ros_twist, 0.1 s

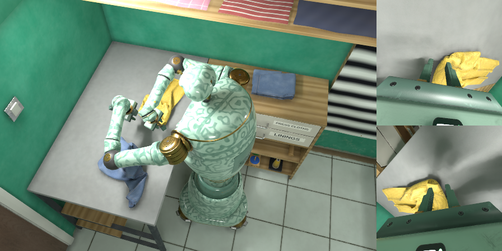R 365 74 70, 8 -32 -94, -11 94 -33, 30. L 511 115 69, 9 -33 -94, 29 -89 34, 30. Base. Camera -374 668 1501, 36 -40 -84, -78 -63 -2

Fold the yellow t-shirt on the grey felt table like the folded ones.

right_twist: {linear: {x: -0.005, y: -0.090, z: 0.059}, angular: {x: 0.32, y: -0.01, z: -0.46}}
right_gripper: {position: 0.036}
left_twist: {linear: {x: -0.010, y: -0.012, z: 0.060}, angular: {x: 0.27, y: 0.16, z: 0.47}}
left_gripper: {position: 0.036}
cmd_vel: {linear: {x: 0.000, y: 0.000}, angular: {z: 0.00}}
